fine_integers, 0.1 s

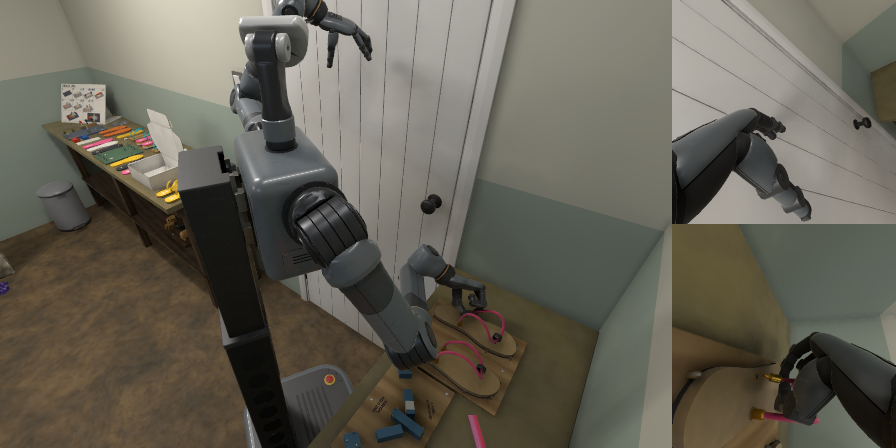R 513 -190 49, -3 -70 -72, 98 -15 11, 0, tips 17 35 108, 24 53 109, 6 45 64, -13 42 57. L 353 371 660, 27 19 -94, -91 37 -19, 96, tips 17 13 122, 29 -106 123, 6 -107 125, -18 -107 121. Base. Camera -68 -663 848, 27 77 -58, 94 -35 -3
51300,-18987,4874,19195,15787,-6705,0,1746,3544,10753,2448,5323,10915,560,4513,6447,-1349,4223,5726,35344,37136,65968,-16031,23057,20,9600,1685,1268,12194,2906,-10600,12348,560,-10693,12459,-1799,-10700,12100,0,0,0

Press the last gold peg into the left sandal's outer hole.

51444,-19692,4770,18624,15168,-7240,0,1851,4049,10558,2397,4858,10655,560,4493,6495,-1347,4225,5713,35351,37150,65951,-16031,23056,11,9600,1684,1268,12194,2906,-10600,12348,560,-10693,12458,-1799,-10700,12100,2,0,1
